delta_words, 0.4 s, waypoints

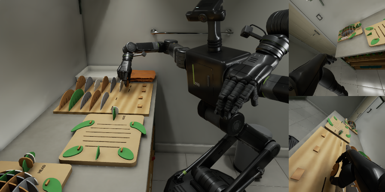R -111 481 1390, -1 100 -3, -25 -3 -97, 28, tips 15 15 124, 15 74 125, 7 43 67, -9 40 59, -21 40 54. L 233 252 544, 0 100 0, 90 0 43, 96, tips 15 12 123, 21 -106 124, 4 -106 125, -13 -107 122, -28 -104 102. Base. Camera 1362, 0 38 93, 100 1 0

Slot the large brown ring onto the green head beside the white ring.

R left 10 up 9 near 79 cw 18 close 15t500508499i501492499m500501497r499501499l500500499 L right 0 tipaway 0 B500500500
